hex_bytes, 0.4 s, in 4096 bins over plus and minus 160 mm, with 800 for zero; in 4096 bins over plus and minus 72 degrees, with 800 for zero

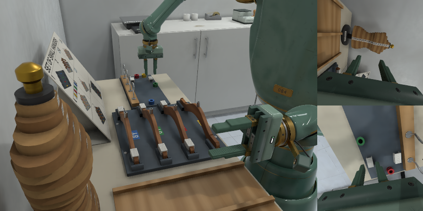R -38 436 1114, 0 100 0, -98 0 -19, 30. L 116 298 392, -96 0 -27, 0 -100 0, 52. Base. Camera 487, 0 49 87, 100 0 0

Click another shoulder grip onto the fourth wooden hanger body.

80480281F801800808BA780080080080080080086B800800800
